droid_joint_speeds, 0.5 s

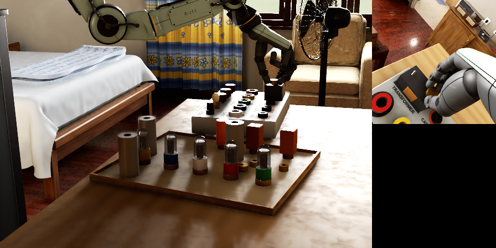R joints -26 25 81 -3 -70 6, 678 297 112, 0 0 -100, 94 34 0, 15, tips 20 41 148, 32 74 150, 8 77 149, -13 51 67. Torso joints 737. Camera 910 -1252 433, -29 91 -28, 95 30 -2

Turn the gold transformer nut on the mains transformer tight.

[-0.21, 0.09, -0.15, -0.67, -0.25, 1.19, 1.00, 0.000, 0.000, 0.000, 0.000, 0.000, 0.000, 0.000, 0.000, 0.000, 0.000, 0.000, 0.000, 0.000]
